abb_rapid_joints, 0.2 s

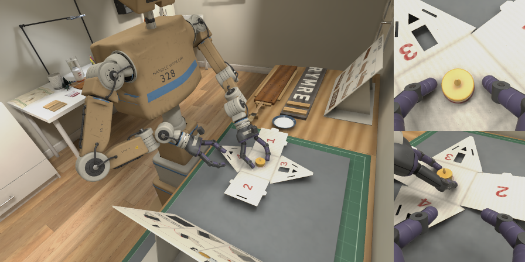R joints 14 49 -72 134 37 -50 116, 375 -173 929, 79 33 -52, 38 -92 -1, 52, tips 0 -34 146, 0 34 147. L joints 38 -4 -60 73 -12 -55 135, 491 -84 870, 59 -38 -72, -54 -84 0, 54, tips 0 36 146, 0 -35 146. Torso joints 552. Base. Camera 677 -685 1529, -49 62 -61, 84 52 -14
T_ROB_R: MoveAbsJ [13.9,49.3,-71.9,133.9,37.2,-50.4,115.5], vmax, fine, tool0;
T_ROB_R: g_MoveTo 51.7;
T_ROB_R: Set_thumb [0.0,-34.3,146.1];
T_ROB_R: Set_index [0.0,34.0,147.1];
T_ROB_L: MoveAbsJ [37.6,-4.3,-59.7,72.8,-12.2,-55.4,135.5], vmax, fine, tool0;
T_ROB_L: g_MoveTo 53.8;
T_ROB_L: Set_thumb [0.0,35.6,145.9];
T_ROB_L: Set_index [0.0,-34.8,146.2];
Set_torso [552.3];
Set_base [0.0,0.0,0.0];

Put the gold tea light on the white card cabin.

T_ROB_R: g_MoveTo 51.5;
T_ROB_R: Set_thumb [0.0,-34.0,145.7];
T_ROB_R: Set_index [0.0,34.3,147.1];
T_ROB_L: MoveAbsJ [37.5,-4.2,-58.5,74.5,-13.3,-57.2,135.5], vmax, fine, tool0;
T_ROB_L: g_MoveTo 29.5;
T_ROB_L: Set_thumb [0.0,23.0,143.8];
T_ROB_L: Set_index [0.0,-17.5,142.6];
Set_base [0.0,-0.1,0.0];
